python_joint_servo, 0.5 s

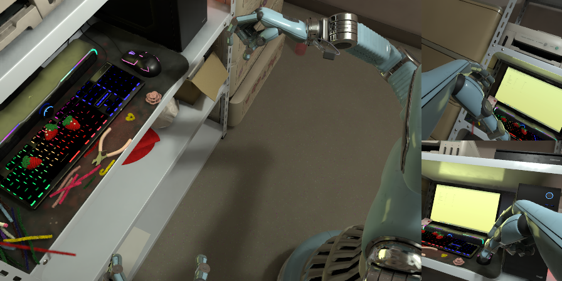R joints 29 63 18 133 54 -48 52, 592 -189 174, 42 56 -72, 84 5 53, 15, tips 17 59 127, 16 111 127, 7 69 82, -9 63 70, -21 61 62. L joints -16 58 72 144 66 -44 89, 463 347 254, 64 -69 -33, -76 -55 -34, 108, tips 16 -23 126, 25 -155 127, 7 -155 127, -11 -156 122, -28 -156 103. Torso joints 172. Camera 338 420 835, 24 -45 -86, -88 -48 0
right.servo_j([0.498, 1.099, 0.316, 2.329, 0.945, -0.845, 0.908])
right.gripper.move(0.015)
right.move_thumb(0.017, 0.059, 0.127)
right.move_index(0.016, 0.111, 0.127)
right.move_middle(0.007, 0.069, 0.082)
right.move_ring(-0.009, 0.063, 0.070)
right.move_little(-0.021, 0.061, 0.062)
left.servo_j([-0.275, 1.011, 1.252, 2.511, 1.148, -0.769, 1.557])
left.gripper.move(0.108)
left.move_thumb(0.016, -0.023, 0.126)
left.move_index(0.025, -0.155, 0.127)
left.move_middle(0.007, -0.155, 0.127)
left.move_ring(-0.011, -0.156, 0.122)
left.move_little(-0.028, -0.156, 0.103)
torso.move(0.172)

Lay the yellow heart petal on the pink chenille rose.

right.servo_j([0.650, 1.168, 0.034, 2.201, 0.969, -0.616, 0.563])
right.gripper.move(0.008)
right.move_thumb(0.016, 0.066, 0.127)
right.move_index(0.016, 0.113, 0.127)
right.move_ring(-0.010, 0.063, 0.071)
right.move_little(-0.020, 0.060, 0.063)
left.servo_j([-0.275, 1.011, 1.252, 2.510, 1.150, -0.768, 1.555])
